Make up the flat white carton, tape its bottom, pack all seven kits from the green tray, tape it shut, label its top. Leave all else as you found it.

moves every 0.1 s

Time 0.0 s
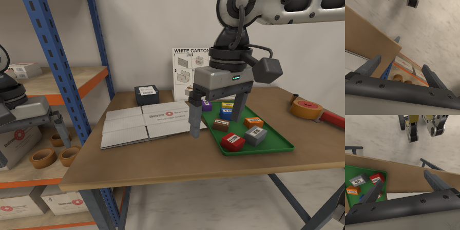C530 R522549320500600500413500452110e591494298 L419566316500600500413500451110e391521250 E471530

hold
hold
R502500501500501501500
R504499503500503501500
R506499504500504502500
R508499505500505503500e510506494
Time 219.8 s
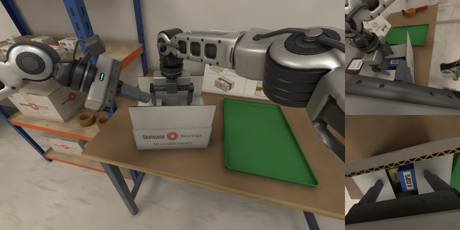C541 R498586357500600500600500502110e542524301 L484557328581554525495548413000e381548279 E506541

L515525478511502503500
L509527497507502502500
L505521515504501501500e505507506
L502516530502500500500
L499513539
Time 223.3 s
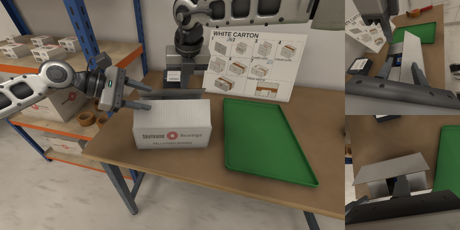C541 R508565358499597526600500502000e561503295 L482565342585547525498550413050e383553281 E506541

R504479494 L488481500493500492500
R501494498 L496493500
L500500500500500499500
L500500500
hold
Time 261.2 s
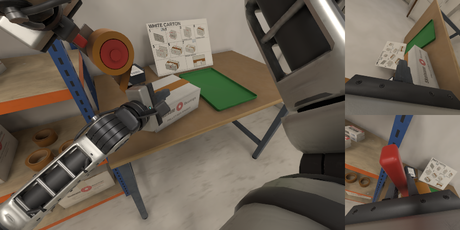C541 R439521346466540585561440552022e525492323 L494563348548512587521594475000e419580252 E466541

hold
hold
L500500500
hold
R501500500
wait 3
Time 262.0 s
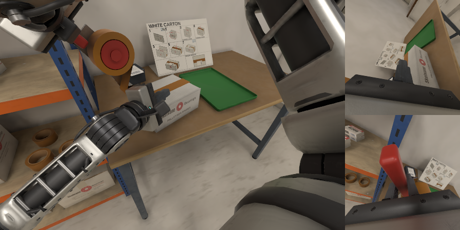C541 R439522346466540585561440552022e525492323 L494563348548512587522594475000e419580252 E466541

L483493487500500500510
L466486475500500500521e464492480
L458484470498499500500e458488475
L458485470497498499512e461487473
L458487470495497498500e464486471
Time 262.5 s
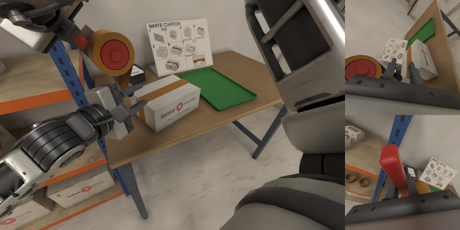C541 R439522346466540585561440552022e525492323 L476556335546514588523593473033e403576242 E466541

L457486471493496497510e466484470
L457486471493495497500e468481469
L457486471493495498511e470479466
L457485471494495498500e472476463
L457485471494495498511
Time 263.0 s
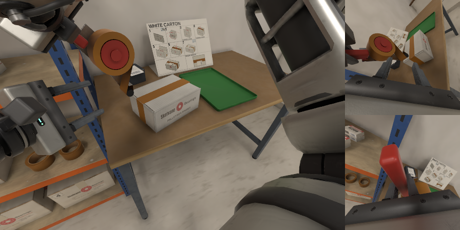C541 R439521346466540585561440552022e525492323 L452548319539523589530588464065e386566224 E466541

L456485472495495499500
L456483473495495499512
L457482473496494499500
L457481474497494500514e491471453
L456480476498494500500e496471454
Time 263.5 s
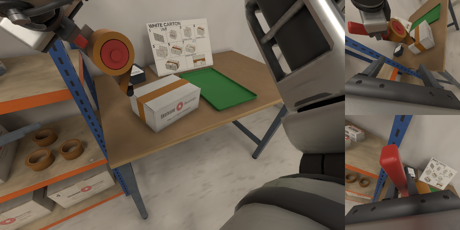C541 R439521346466540585561440552022e525492323 L429539305530530591535585461091e378551200 E466541

L456478477498493501517e500475458
L456476479499492502500e503478463
L457473482501491503500
L459468487504489505500
L463464493505488506500
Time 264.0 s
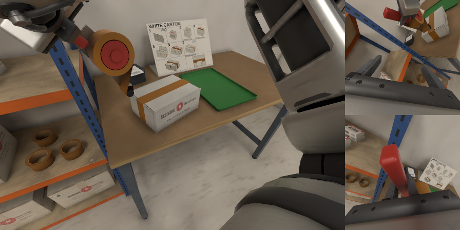C541 R439522346466540585561440552022e525492323 L405524295512529595537588469108e379540181 E466541

L473462503504491504500
L484463512503494503500
L492475511
R500499500 L497489505
R500498499501500499500
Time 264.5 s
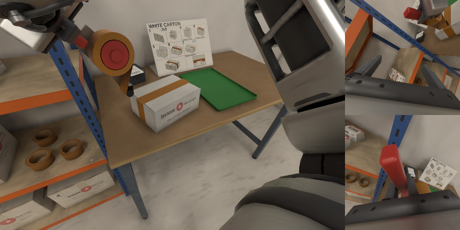C541 R439522346466540585561440552022e525492323 L399511299504526597535590475108e377539190 E466541

hold
L500500500
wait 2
B499500495
B497500487
B496500478
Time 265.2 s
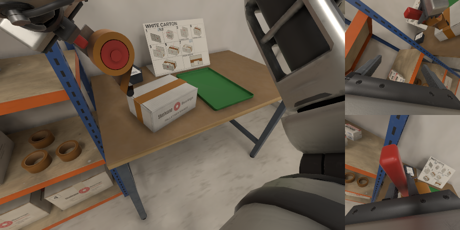C541 R439522346466540585560440552022e524492323 L399511299504525597535590475108e377539189 E466541

R501499500 B494500470
L501500500 B492500462
B490500454
R502499500 L501499500 B489501446
B488501439
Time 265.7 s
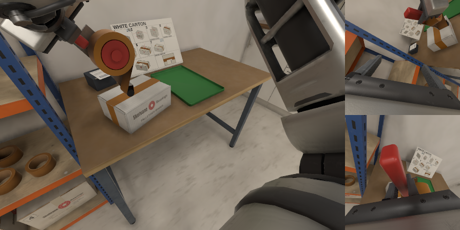C541 R439522346466540585560440552022e522492324 L399511299504525597535590475108e377539188 E466541

L500500500 B487501434
L501500500 B485501429
B484501425
R501498499 B484501422
B484501420
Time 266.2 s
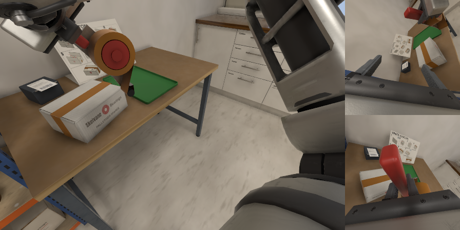C541 R439522346466540585560440552022e522492325 L399511299504525597535590475108e377539187 E466541

B484501419
B484501419
R500499499501501499500 B484502419
B484502421
B484501425
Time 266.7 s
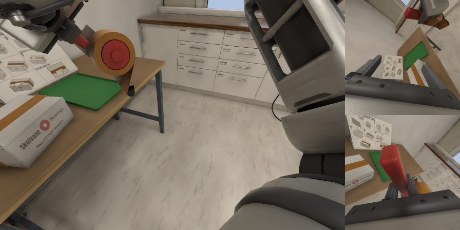C541 R439522346467540586561439551022e521492324 L399511299504525597535590475108e377539188 E466541

B485500429
B486501433
B488501438
B489501445
B490500452
